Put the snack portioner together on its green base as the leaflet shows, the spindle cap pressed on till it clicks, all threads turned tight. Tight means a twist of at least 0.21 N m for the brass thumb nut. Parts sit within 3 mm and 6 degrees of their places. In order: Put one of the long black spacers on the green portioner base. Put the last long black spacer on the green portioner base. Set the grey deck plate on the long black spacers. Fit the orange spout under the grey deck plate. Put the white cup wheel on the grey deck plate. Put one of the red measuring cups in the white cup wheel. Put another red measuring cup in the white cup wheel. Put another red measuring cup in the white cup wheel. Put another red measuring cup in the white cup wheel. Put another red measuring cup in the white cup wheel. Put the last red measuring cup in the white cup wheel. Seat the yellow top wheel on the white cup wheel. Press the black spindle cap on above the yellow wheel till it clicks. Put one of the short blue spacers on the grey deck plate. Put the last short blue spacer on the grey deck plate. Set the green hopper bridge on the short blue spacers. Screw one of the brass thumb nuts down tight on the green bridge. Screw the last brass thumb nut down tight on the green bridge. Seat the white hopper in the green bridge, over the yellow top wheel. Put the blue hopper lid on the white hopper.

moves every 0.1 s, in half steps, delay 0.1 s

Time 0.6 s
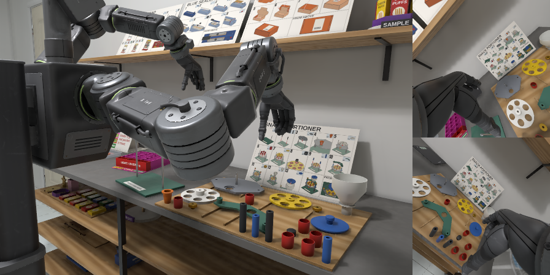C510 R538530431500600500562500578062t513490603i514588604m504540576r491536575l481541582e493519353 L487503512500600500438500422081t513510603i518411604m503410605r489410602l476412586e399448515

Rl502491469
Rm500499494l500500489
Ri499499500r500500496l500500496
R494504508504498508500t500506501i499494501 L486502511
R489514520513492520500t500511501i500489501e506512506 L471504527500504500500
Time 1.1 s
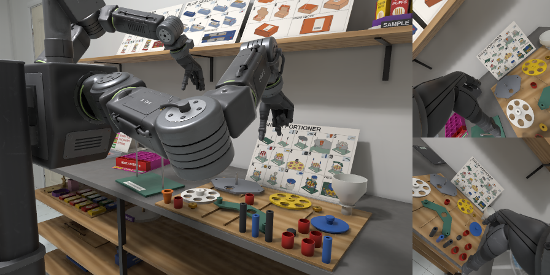C510 R538530431499600501562500578057t513491604i513583606m505536563r491533556l482533551e494519353 L487503512500600500438500422081t513510603i518411604m503410605r489410602l476412586e399448515

R483524533519488529500t500512501i500490500e508516508 L448508554500506500500
R480530541523486535500t500512500e513518514 L429510577500508500500
R478532545526486539500t500512500i500493499e513520514 L414512592500510500500
R480532545526486539500t500507500i500496500m500500499e515518515 L408514598500512500500
R480534543526486539500t501521497i502479497m500500498r500501498l501501498 L406514600500512500500
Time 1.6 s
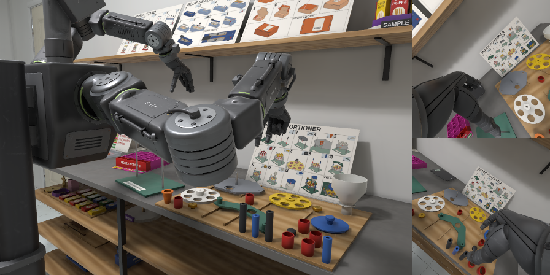C510 R533537440473595515554502584031t513509605i513570605m505536563r492533556l482533550e496523355 L473505528500600500433500426081t513510603i518411604m503410605r489410602l476412586e383449527

R482536541526486539500t500502500i500497500m501500500r500501500l501500500e513516514 L406514600500510500500
R481540537526486539500t501513498i501487498m500500499r500500499l501500499e513518516 L406514600500510500500
R483544535526486539500t500493501i499508501m500500501r500500501l500500501 L406516600500510502500
R483556533521488531500 L406516600500512502500e399552538
R483570531513492520500t499491501e506516512 L406516602500512502500e403560534
